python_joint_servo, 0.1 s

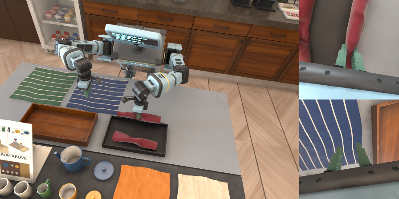R joints 160 40 -98 90 -69 100 -41, 574 -234 114, 0 0 -100, 100 1 0, 33. L joints 151 12 -98 60 109 -97 -45, 652 84 75, -1 0 -100, -100 5 1, 13. Torso joints 160. Base. Camera 1393 156 1010, -69 -2 -73, -12 99 9
right.servo_j([2.789, 0.706, -1.717, 1.563, -1.197, 1.745, -0.720])
right.gripper.move(0.033)
left.servo_j([2.638, 0.201, -1.706, 1.040, 1.897, -1.695, -0.787])
left.gripper.move(0.013)
torso.move(0.160)
base.move(0.000, 0.000, 0.000)

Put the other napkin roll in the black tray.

left.servo_j([2.618, 0.159, -1.707, 0.935, 1.877, -1.701, -0.848])
left.gripper.move(0.008)
